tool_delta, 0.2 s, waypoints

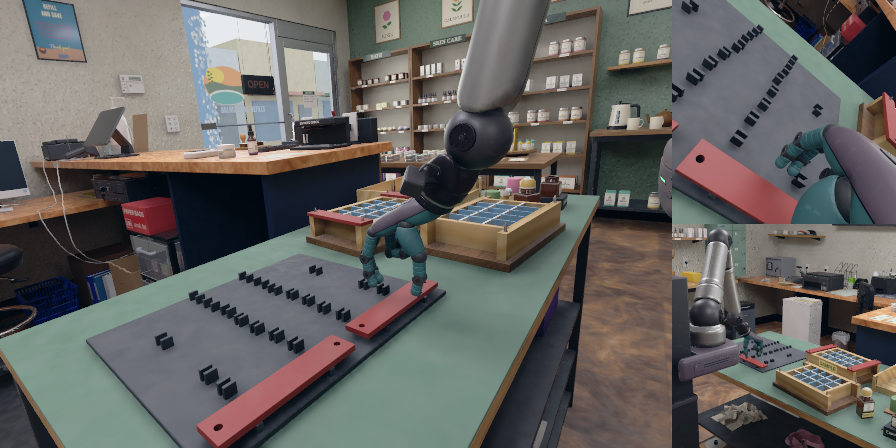R 70 233 513, 0 100 0, -74 0 67, 55, tips 15 12 124, 24 81 126, 7 82 125, -10 41 66, -21 39 60. Base. Camera 291, -2 26 97, 100 8 0

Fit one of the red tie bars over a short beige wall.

R499500504500500500499t500500500i500500500m500500500r500500500l500499499 B500500500
